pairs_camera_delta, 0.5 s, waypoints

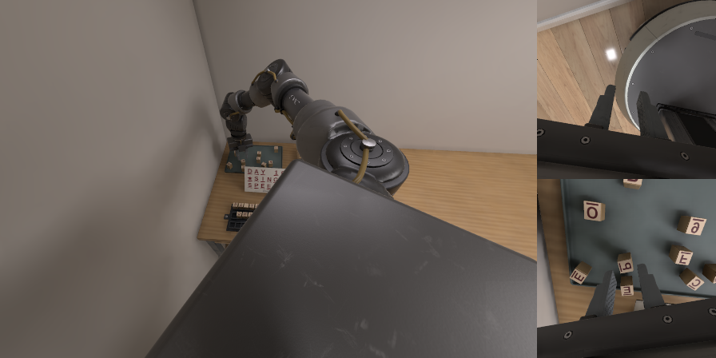R -133 -113 913, 0 60 80, 96 -23 18, 30. L -154 883 700, 0 61 79, 53 -67 52, 30. Base. Head -58 53. Camera 1572, 0 -61 -80

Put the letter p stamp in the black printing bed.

R: position x=-2 y=+18 z=+27 rotation rx=+0.0 ry=+0.1 rz=+0.2 | L: position x=+0 y=+0 z=+0 | base forward=+0 left=+0 turn_left=+0.0
